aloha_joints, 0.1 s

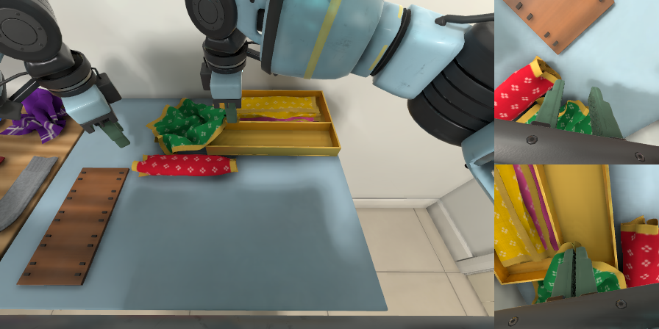R joints 132 3 -85 72 88 -94 -22, 585 34 74, 9 0 -100, -100 0 -9, 2. L joints 125 52 -77 109 88 -98 2, 531 257 73, 9 -1 -100, 81 58 7, 31. Torso joints 224. Base. Head 0 54. Camera 242 0 372, 58 0 -81, 0 -100 0
[2.190, 0.908, -1.336, 1.911, 1.538, -1.710, 0.036, 0.28, 2.307, 0.054, -1.489, 1.249, 1.535, -1.645, -0.379, 0.02, 0.224, 0.000, 0.000, 0.000, 0.002, 0.948]

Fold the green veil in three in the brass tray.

[2.190, 0.908, -1.337, 1.911, 1.538, -1.710, 0.036, 0.28, 2.308, 0.062, -1.488, 1.253, 1.536, -1.647, -0.383, 0.01, 0.224, 0.000, 0.000, 0.000, 0.002, 0.947]
